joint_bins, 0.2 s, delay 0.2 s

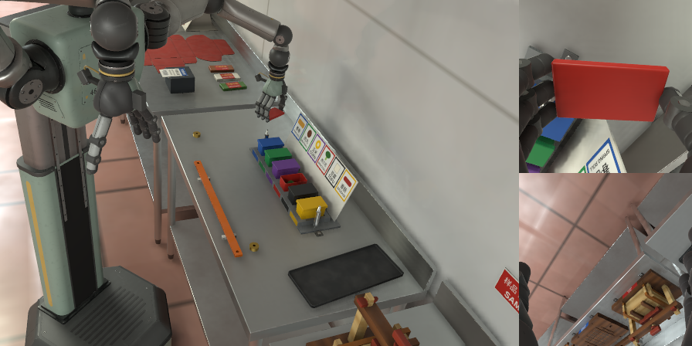R joints -15 147 35 101 -84 54 40, 456 -309 549, 0 0 -100, 0 100 0, 126, tips 0 -75 145, 23 74 147, 0 74 147, -23 74 147. L joints 81 99 -101 83 -70 4 -29, 289 700 128, 0 1 -100, 23 97 1, 85, tips 0 55 145, 23 -48 147, 0 -48 146, -23 -48 146. Torso joints 820. Base. Camera 1033 -917 1101, -35 74 -58, 86 49 11

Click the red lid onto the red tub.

128 128 128 128 128 128 128 255 128 128 128 128 128 128 128 128 128 128 128 128 128 112 134 139 122 121 136 142 128 128 128 128 128 128 128 128 128 128 128 128 128 128 128 128
